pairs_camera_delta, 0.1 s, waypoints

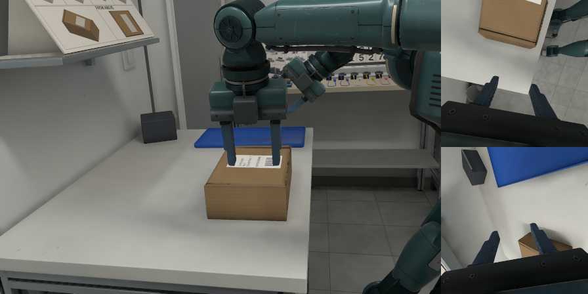R 142 -111 1070, -71 61 36, 68 72 11, 60. L 53 15 657, 11 88 46, 98 -1 -22, 60. Base. Camera 387, -8 -95 -31

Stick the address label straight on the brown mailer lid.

done
